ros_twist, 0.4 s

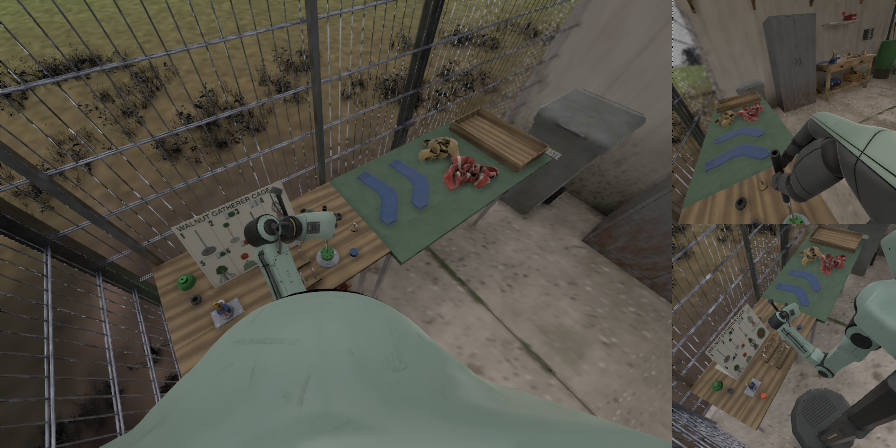R 574 -19 324, 67 -13 -73, -20 -98 -1, 2, tips 20 41 149, 22 71 150, 8 54 76, -14 51 68. Base. Camera 101 -8 979, 55 -6 -83, -10 -99 0

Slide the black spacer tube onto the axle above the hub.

twist: {linear: {x: -0.001, y: -0.001, z: -0.006}, angular: {x: 0.00, y: 0.00, z: 0.00}}
gripper: {position: 0.000}
thumb: {thumb_x: 0.000, thumb_y: 0.000, thumb_z: 0.000}
index: {index_x: 0.000, index_y: 0.000, index_z: 0.000}
middle: {middle_x: 0.000, middle_y: -0.001, middle_z: 0.003}
ring: {ring_x: 0.000, ring_y: 0.001, ring_z: 0.003}
cmd_vel: {linear: {x: 0.000, y: 0.000}, angular: {z: 0.000}}
